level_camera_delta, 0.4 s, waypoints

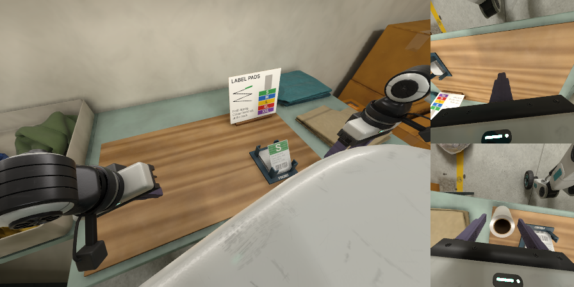R 389 417 292, 0 100 0, -94 0 -35, 91. L -152 392 172, 14 91 38, -90 27 -33, 0. Camera 503, 0 76 66, 100 0 0

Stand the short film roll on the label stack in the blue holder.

R500517499500500500500 L500500500500500500501
